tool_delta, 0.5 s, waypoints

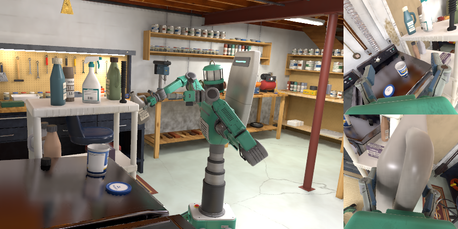R -222 396 2172, -71 41 -57, -62 1 78, 94. L -11 199 1422, -100 7 4, 5 19 98, 116. Base. Camera 629, 1 20 98, 100 -5 0

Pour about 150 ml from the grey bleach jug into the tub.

R503495498500500500490 L498497497500500500500 B477569498
